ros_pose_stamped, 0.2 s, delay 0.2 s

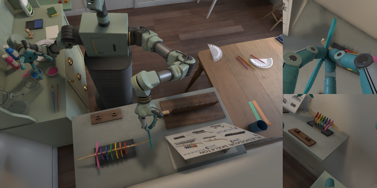R 266 -362 260, 74 67 -7, 65 -74 -18, 142, tips 0 -82 147, 71 41 147, -71 41 147. L 617 227 276, 58 12 -81, 78 -35 51, 2, tips 0 7 146, 12 -7 146, -7 -3 144. Base. Camera 796 158 1017, -43 6 -90, 3 100 5
right_pose: {position: {x: 0.2664, y: -0.3617, z: 0.2601}, orientation: {x: -0.705, y: -0.198, z: -0.611, w: 0.302}}
right_gripper: {position: 0.1421}
right_thumb: {thumb_x: 0.0000, thumb_y: -0.0818, thumb_z: 0.1467}
right_index: {index_x: 0.0707, index_y: 0.0408, index_z: 0.1467}
right_middle: {middle_x: -0.0707, middle_y: 0.0408, middle_z: 0.1467}
left_pose: {position: {x: 0.6174, y: 0.2269, z: 0.2764}, orientation: {x: 0.772, y: 0.554, z: 0.284, w: 0.127}}
left_gripper: {position: 0.0023}
left_thumb: {thumb_x: 0.0000, thumb_y: 0.0065, thumb_z: 0.1455}
left_index: {index_x: 0.0115, index_y: -0.0072, index_z: 0.1460}
left_middle: {middle_x: -0.0067, middle_y: -0.0028, middle_z: 0.1444}
base: {forward: 0.0000, left: 0.0000, turn_left: 0.000}

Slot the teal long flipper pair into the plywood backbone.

right_pose: {position: {x: 0.2662, y: -0.3623, z: 0.2600}, orientation: {x: -0.704, y: -0.199, z: -0.611, w: 0.302}}
left_pose: {position: {x: 0.6679, y: 0.1455, z: 0.2538}, orientation: {x: 0.771, y: 0.554, z: 0.286, w: 0.129}}
left_gripper: {position: 0.0000}
left_thumb: {thumb_x: 0.0000, thumb_y: -0.0050, thumb_z: 0.1390}
left_index: {index_x: -0.0045, index_y: 0.0023, index_z: 0.1360}
left_middle: {middle_x: 0.0063, middle_y: 0.0037, middle_z: 0.1359}
base: {forward: 0.0000, left: -0.0001, turn_left: 0.000}
